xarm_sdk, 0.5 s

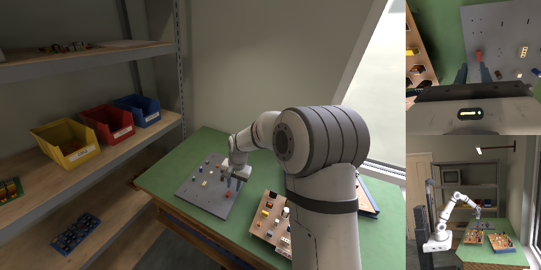R 536 203 72, 0 0 -100, 21 98 0, 28. Base. Camera 9 177 659, 81 25 -54, 30 -96 0
arm.set_servo_cartesian([536.3, 203.3, 72.4, 180.0, 0.2, 167.8])
arm.set_gripper_position(219)
base.move(0.0, 0.0, 0.0)

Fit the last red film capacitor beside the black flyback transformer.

arm.set_servo_cartesian([529.4, 221.4, 53.6, 179.7, 0.0, 167.8])
base.move(-0.1, 0.0, 0.0)
